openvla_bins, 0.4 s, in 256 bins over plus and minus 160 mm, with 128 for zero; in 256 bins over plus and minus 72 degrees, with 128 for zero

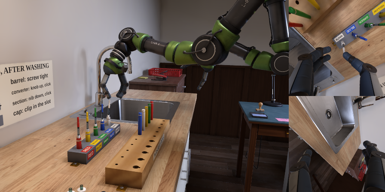R 256 -104 1360, -58 58 57, -53 -80 28, 126, tips 0 -75 146, 12 74 147, -12 74 147. L -124 -6 1028, -2 98 20, -83 9 -55, 30, tips 0 24 145, 12 -23 147, -12 -23 146. Base. Camera 365, 2 -98 -20

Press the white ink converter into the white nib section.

128 128 128 128 128 128 255 128 128 128 128 128 128 128 128 128 128 136 129 128 128 128 60 128 128 128 128 128 128 128 128 128 128 128 128
